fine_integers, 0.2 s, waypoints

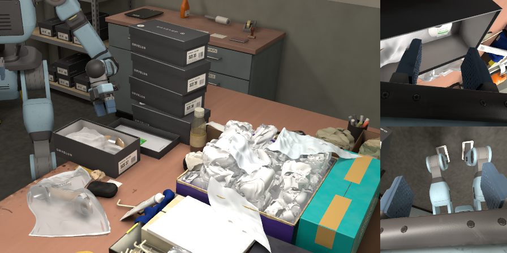R 509 45 348, 0 0 -100, 0 -100 0, 94. L 482 454 169, 48 17 -86, 66 58 48, 56. Camera 2137 364 963, -86 23 -46, 23 97 4
50899,4515,34817,-31414,0,7,9400,48234,45392,16863,11834,24454,5284,5593

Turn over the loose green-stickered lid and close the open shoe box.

50928,4504,34802,-31416,2,1,9400,45216,45393,16579,12054,23714,7403,5593
